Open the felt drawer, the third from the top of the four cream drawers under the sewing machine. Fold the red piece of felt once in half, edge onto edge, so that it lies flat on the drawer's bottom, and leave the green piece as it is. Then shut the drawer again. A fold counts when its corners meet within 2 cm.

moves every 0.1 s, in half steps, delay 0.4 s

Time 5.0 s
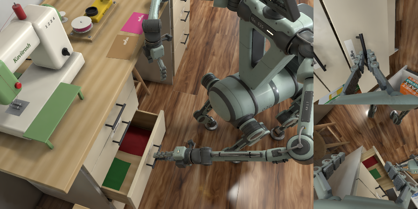C553 R484709455500600500544500410116e494662539 L484769377419552526549586484009e603695345

L606502471496500483500
L606502471496500483500
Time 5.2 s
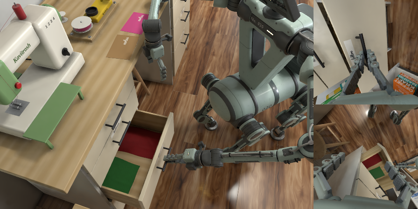C553 R484710455500600500544500410116e494662539 L493769374421556526553583483009e608684340

L600502473496500483500
L590502477497500486500
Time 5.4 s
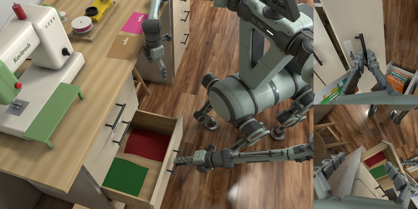C553 R484710455500600500544500410116e494662539 L507769369425562524559578481009e612674338

L572502483499500487500
L555502489500500489500
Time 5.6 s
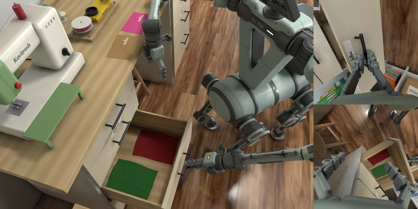C553 R484709455500600500544500410116e494662539 L516768366428565523562576480009e619669337

L533502494
L514502502500500496500
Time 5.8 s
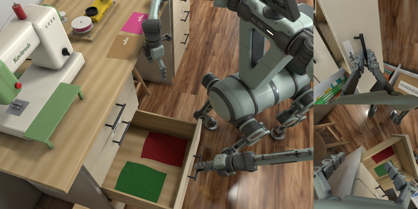C553 R484709455500600500544500410116e494662539 L529768362432570521567571478009e628666336

L505502504
hold
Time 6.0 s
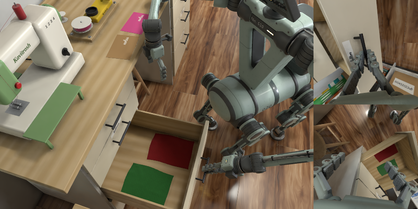C553 R484709455500600500544500410116e494662539 L535768360434572521569569478009e637666337

hold
L500500500500500500500
